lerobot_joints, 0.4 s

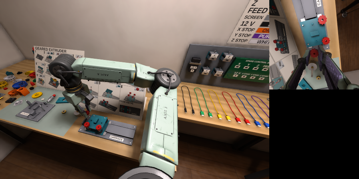R joints 7 100 -74 114 -74 100 -147, 492 334 102, -1 0 -100, -97 24 1, 22. Torso joints 604. Base. Camera 238 20 523, 73 18 -65, 24 -97 0
{"j1.pos": 7.1, "j2.pos": 99.6, "j3.pos": -73.8, "j4.pos": 114.1, "j5.pos": -74.2, "j6.pos": 100.2, "j7.pos": -146.5, "grip.pos": 18, "t1.pos": 604.5, "forward.pos": 0.0, "left.pos": 0.0, "turn_left.pos": 0.0}

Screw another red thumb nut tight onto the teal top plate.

{"j1.pos": 10.6, "j2.pos": 97.2, "j3.pos": -74.5, "j4.pos": 116.0, "j5.pos": -76.2, "j6.pos": 100.7, "j7.pos": -156.3, "grip.pos": 14, "t1.pos": 604.6, "forward.pos": 0.0, "left.pos": 0.1, "turn_left.pos": 0.0}
